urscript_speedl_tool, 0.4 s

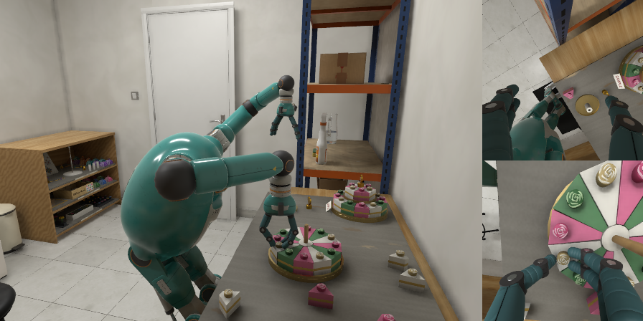R 107 453 818, 0 100 -1, 100 0 -5, 17, tips 0 -18 146, 12 16 146, -12 16 146. L 206 247 1456, 0 100 1, 68 0 -73, 126, tips 0 75 145, 12 -74 147, -12 -74 147. Base. Camera 541, 0 25 97, 100 1 0

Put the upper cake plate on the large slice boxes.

speedl(in_tool([0.057, 0.005, -0.048, 0.00, 0.00, 0.00]), a=5) # right
rq_move(154) # right
set_thumb([0.000, -0.037, 0.000]) # right
set_index([0.000, 0.037, 0.000]) # right
set_middle([0.000, 0.038, 0.000]) # right
speedl(in_tool([0.000, 0.000, 0.000, 0.00, 0.00, 0.00]), a=5) # left
rq_move(0) # left
set_thumb([0.000, 0.000, 0.000]) # left
set_index([0.000, 0.000, 0.000]) # left
set_middle([0.000, 0.000, 0.000]) # left
set_base([0.000, 0.000, 0.000])
